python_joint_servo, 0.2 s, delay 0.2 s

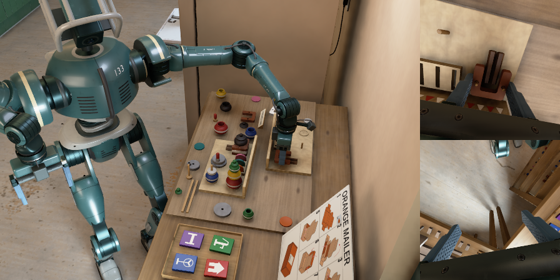R joints -22 134 29 112 -52 76 -143, 392 -278 261, 0 0 -100, 0 100 0, 110. L joints 83 71 -93 80 -91 80 54, 462 493 54, 0 0 -100, 71 -71 0, 59. Torso joints 355. Base. Camera 1287 -307 1088, -65 39 -65, 53 85 -2
right.servo_j([-0.377, 2.347, 0.507, 1.963, -0.899, 1.319, -2.491])
right.gripper.move(0.110)
left.servo_j([1.444, 1.247, -1.620, 1.395, -1.584, 1.396, 0.938])
left.gripper.move(0.059)
torso.move(0.355)
base.move(0.000, 0.000, 0.000)

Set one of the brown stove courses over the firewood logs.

right.servo_j([-0.378, 2.348, 0.507, 1.962, -0.899, 1.319, -2.491])
left.servo_j([1.415, 1.238, -1.627, 1.383, -1.586, 1.360, 0.935])
left.gripper.move(0.054)
